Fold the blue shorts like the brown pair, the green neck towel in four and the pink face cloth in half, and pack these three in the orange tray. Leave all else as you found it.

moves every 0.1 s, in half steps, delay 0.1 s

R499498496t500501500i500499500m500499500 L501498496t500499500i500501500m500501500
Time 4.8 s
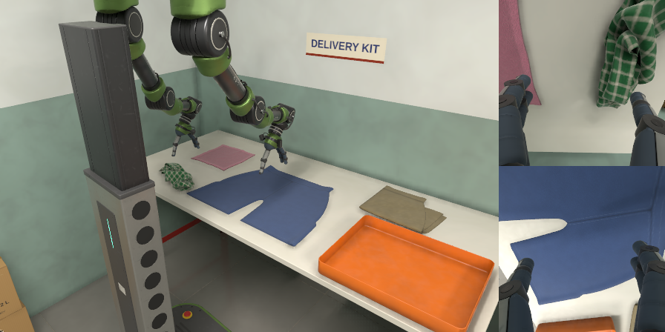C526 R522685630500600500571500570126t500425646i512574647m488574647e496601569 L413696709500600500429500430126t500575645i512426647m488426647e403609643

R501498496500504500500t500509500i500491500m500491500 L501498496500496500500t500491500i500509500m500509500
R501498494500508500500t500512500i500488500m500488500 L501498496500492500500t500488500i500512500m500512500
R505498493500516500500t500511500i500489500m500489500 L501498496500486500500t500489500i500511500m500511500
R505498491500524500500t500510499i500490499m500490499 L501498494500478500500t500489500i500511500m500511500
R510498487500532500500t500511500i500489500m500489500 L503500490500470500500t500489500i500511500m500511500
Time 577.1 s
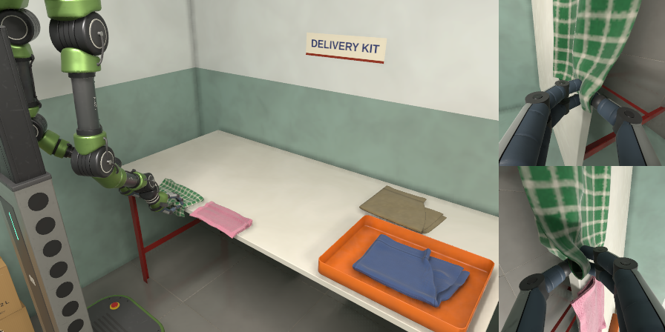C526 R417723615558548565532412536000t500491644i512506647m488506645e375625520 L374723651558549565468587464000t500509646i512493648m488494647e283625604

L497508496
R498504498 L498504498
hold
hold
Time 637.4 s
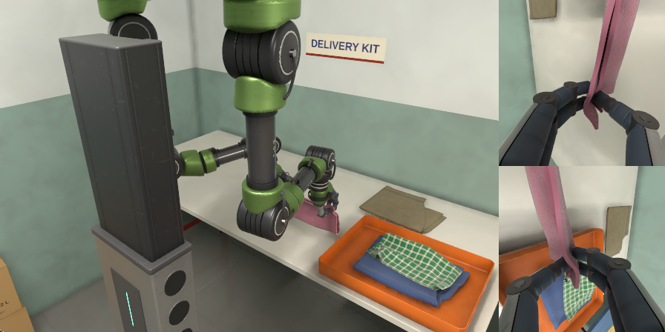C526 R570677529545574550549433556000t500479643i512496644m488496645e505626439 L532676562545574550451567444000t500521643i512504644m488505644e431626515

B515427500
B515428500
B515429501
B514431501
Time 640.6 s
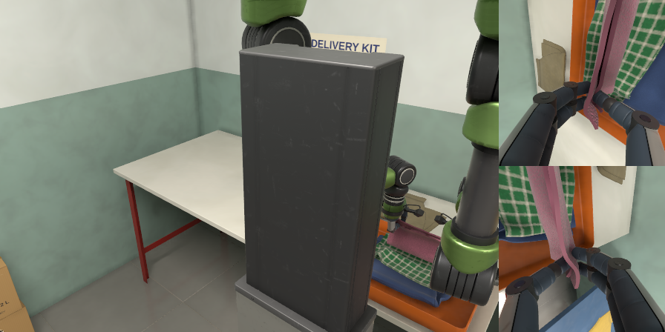C526 R657681478543576549550435557000t500479644i512496644m488496645e596626388 L619681512543576549450565443000t500521643i512504644m488505644e523625464

R491538489493500505500 L491538491493500505500
R487536488493500507500 L487536488493500507500
R486532486493500507500 L484534484493500507500
R480524479493500507500 L480526479493500507500
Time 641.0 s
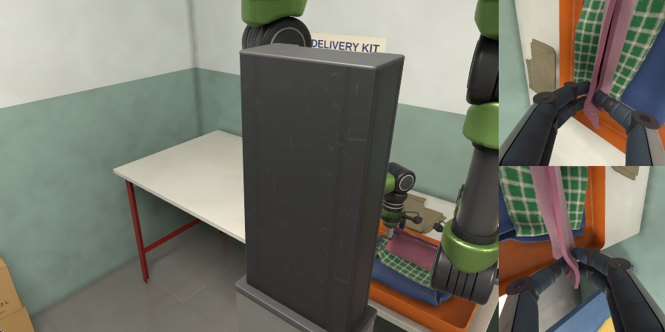C526 R656688477540579546553439559000t500479644i512496644m488496644e596626388 L618688510540579546448561441000t500521643i512504644m488505644e524625464

R477518475493500507500 L475520475493500507500
R474514470493500505500 L474514470493500505500
R472514470493500505500 L472512470493500505500
R474516470491500505500 L474514470491500505500
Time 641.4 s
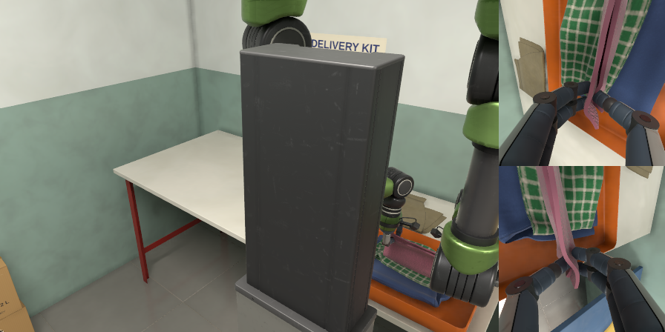C526 R652691472537582543555443561000t500479644i512496644m488496644e596626387 L614691506537582543445557438000t500521643i512504644m488505644e522626463

R475518473491500507500 L473518472491500507500
R477520473491500507500 L475522475491500507500
R477524473493500507500 L477524475493500507500
R477524475493500507500 L479524475493500507500
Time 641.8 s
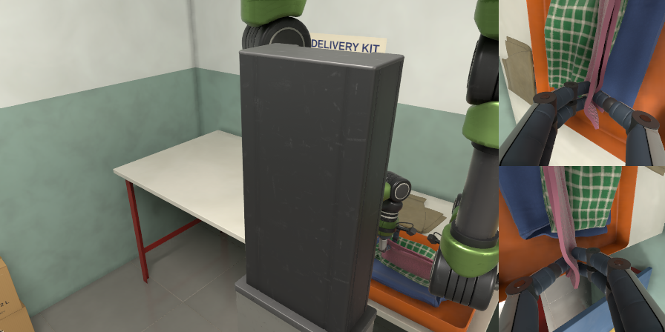C526 R648695468534586538557448564000t500479644i512496644m488496644e594626385 L610695501534586539444552436000t500521643i512505644m488505644e520626462

R479526477493500507500t500523490 L479526477493500507500
R481526477493500507500 L479528477491500507500
R480530479491500507500 L480530479491500507500
R482532480491500507500 L482530480491500507500
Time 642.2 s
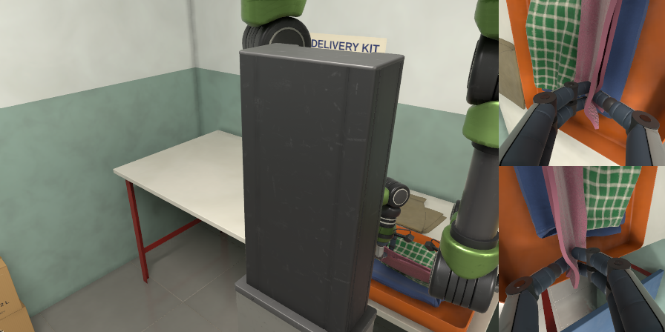C526 R645699464531589535559453566000t500479644i512496644m488496644e594626384 L606699497531589535442546433000t500521643i512505644m488505644e519626462

R484532482491500507500 L484532482491500507500
R484532482491500509500 L484534484491500509500
R486532484491500509500 L486534486491500509500
R488532486491500507500 L487530488493500507500
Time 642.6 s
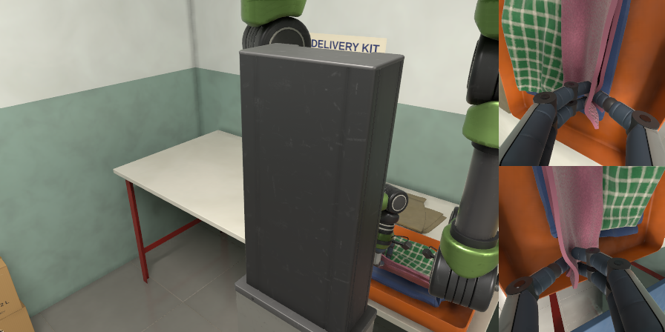C526 R642705461527592530561460568000t500479644i512495643m488496644e594626384 L604705494526592530440540431000t500521643i512505643m488505644e520626462

R489528489493500507500 L489528489493502505500
R491522491495500505500 L491522491493502505500
R495516493496500503500 L493516493
R496510498
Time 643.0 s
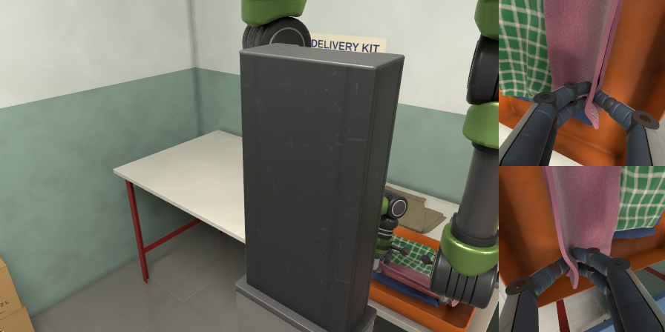C526 R640710459523594526562465570000t500479644i512495643m488496644e595626386 L602710493523594526438535430000t500521643i512505643m488505644e522626463

hold
L498500500
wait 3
Ri500486492m500485491 Li500513492m500514492
Rt500518494i500495496m500494495 Lt500484495i500505496m500506496
Rt500509499i500511501m500510500 Lt500492500i500489501m500489501
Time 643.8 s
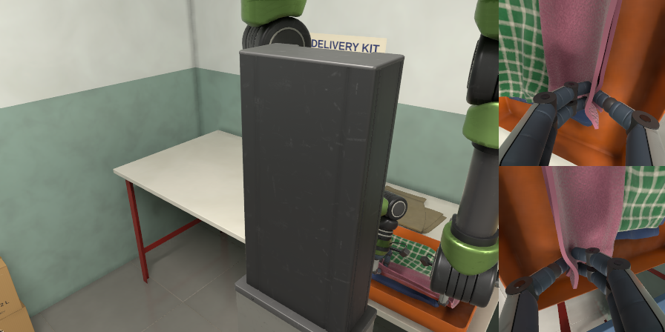C526 R640711459523594525562466570000t500479644i512495643m488496644e595626387 L602711492523594526438534430000t500521643i512505643m488505644e523625463

Rt500502502i500521503m500520502 Lt500498502i500479503m500480502
Rt500499502i500522503m500522502 Lt500501503i500478503m500477503
Rt500496502i500519502m500520502 Li500482502m500481502
Ri500508501m500509501 Lt500502501i500492501m500491501
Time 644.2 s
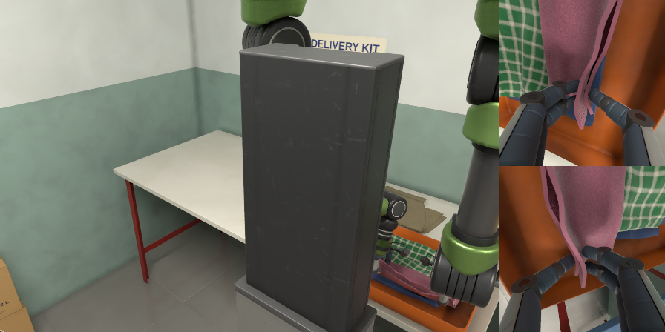C526 R640711459523594525562466570013t500482645i512512646m488512646e595626387 L602711492523594526438534430013t500518645i512488646m488489646e523625463

Rt500499500i500502500m500502500 Li500498500m500498500
Ri500498500m500498500 Li500501500
hold
Ri500499500 Li500501500m500501500
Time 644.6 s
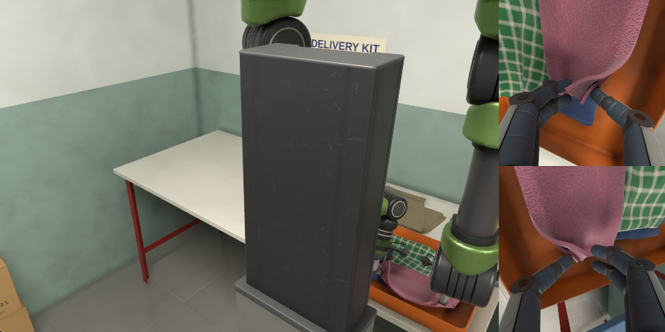C526 R640711459523594525562466570024t500480646i512520647m488520646e595626387 L602711493523594526438534430023t500520646i512480647m488480647e523625463

hold
hold
R497498496502500500500 L498500498
R497498494502500498500 L497500496502500498500
R495500493 L493500493
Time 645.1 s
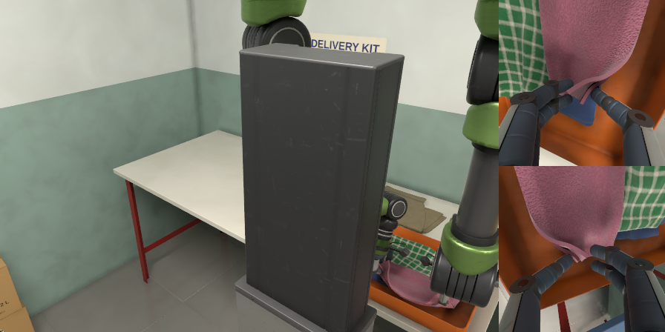C526 R640711459523594526562466570022t500480646i512519647m488519647e595626387 L602711492523594526438534430022t500520646i512481647m488481647e523625463

R495500493502500496500 L491500491502500496500
R493500493 L493500491502500496500
R493500491504500499500 L493500491
R493500491504500499500 L493500493504500499500
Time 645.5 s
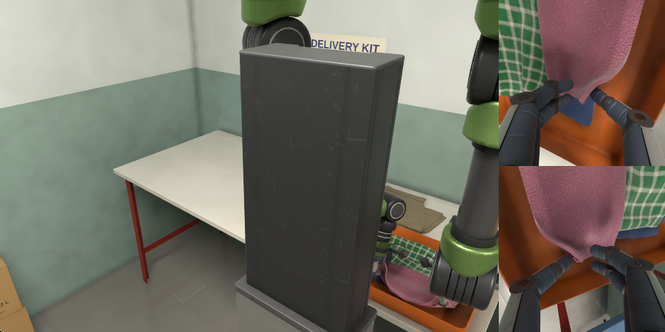C526 R639711458524593527562464570022t500480646i512519647m488519647e594626385 L601711491524593527438536430022t500520646i512481647m488481647e521626462

R495500491 L493500493
R495500493502500496500 L493500493504500499500
R495500493 L493500493502500496500
hold
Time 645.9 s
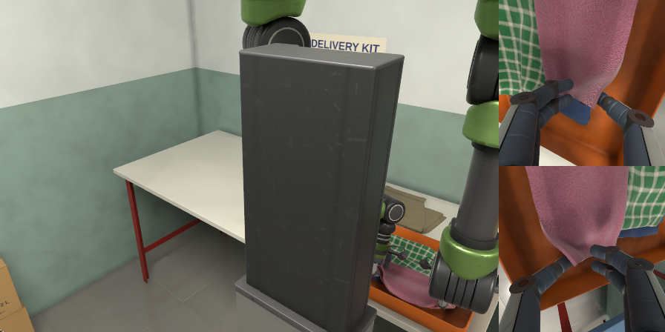C526 R639711457525593529562462569022t500480646i512519647m488519647e593626383 L600711490525592529438538431022t500520646i512481647m488481647e519626462

L497498496
L498498498
hold
hold
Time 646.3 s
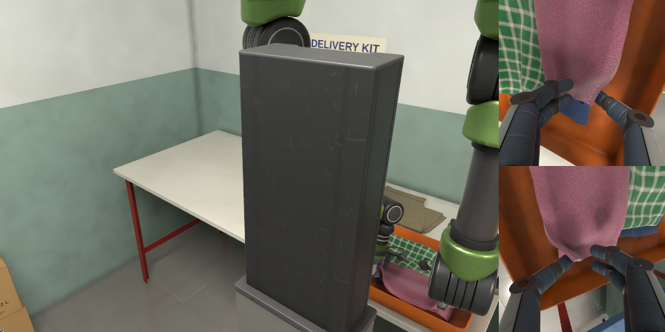C526 R638711456526592529561461569022t500480646i512519647m488519647e592626382 L600711490526592529439539431022t500520646i512481647m488481647e517626461

R498500502 L500496498
R499500504 L501494496
R499500506 L503492494
R499498506 L503490492
R499498506 L503490492
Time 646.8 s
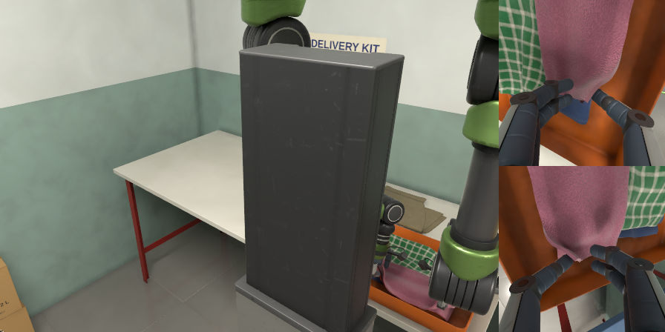C526 R638712457526592529561461569022t500480646i512519647m488519647e593626382 L600711489526592529439539431022t500520646i512481647m488481647e517626461

R499500506 L503490492
R501500506 L503492494
R501500506 L503490494
R501498506 L503490494
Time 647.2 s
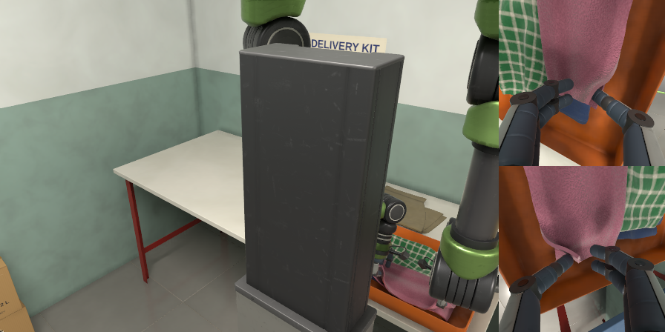C526 R639712458526592529561461569022t500480646i512519647m488519647e593626383 L601709488526592529439539431022t500520646i512481647m488481647e517626461

R499498506 L501490494
hold
hold
L500498498
